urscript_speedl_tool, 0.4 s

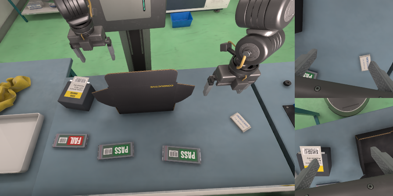R -218 413 413, 0 100 0, 100 0 5, 110. L 248 457 270, 0 100 0, 100 0 5, 110. Base. Camera 614, -5 88 48, 100 5 0

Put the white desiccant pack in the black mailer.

speedl(in_tool([-0.049, -0.051, 0.012, -0.04, 0.00, 0.35]), a=5) # right
rq_move(60) # right
speedl(in_tool([-0.030, 0.039, 0.028, 0.00, 0.00, 0.44]), a=5) # left
rq_move(32) # left
set_base([0.000, 0.000, 0.000])
